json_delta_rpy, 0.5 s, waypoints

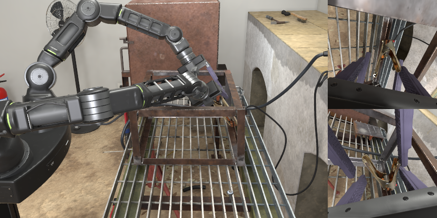R 728 271 128, 40 73 -54, 83 -4 56, 81. L 700 279 164, 53 -27 -81, 83 -4 55, 88. Camera 618 -949 642, -7 91 -41, 100 7 -3

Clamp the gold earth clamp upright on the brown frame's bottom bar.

{"right": {"position": {"x": -44.7, "y": -26.0, "z": 83.0}, "rotation": {"roll": 0.0, "pitch": 0.0, "yaw": 0.1}}, "left": {"position": {"x": -50.7, "y": 18.0, "z": 79.6}, "rotation": {"roll": 0.1, "pitch": -0.1, "yaw": 0.0}}}
